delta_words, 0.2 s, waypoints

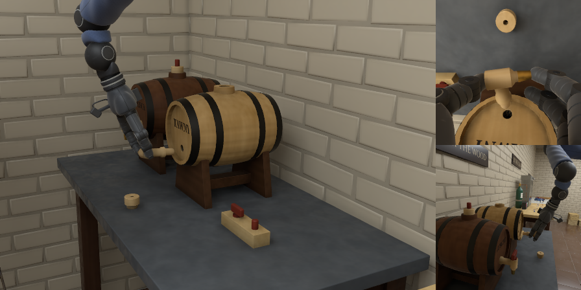R -188 367 1309, 39 92 5, -33 9 94, 53, tips 0 -38 177, 15 39 178, -15 35 178. Camera 521, 0 26 97, 100 -1 0

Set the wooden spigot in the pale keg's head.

R right 18 away 9 tipaway 2 ccw 1 tipright 2 close 15t500503500i500495499m500500500
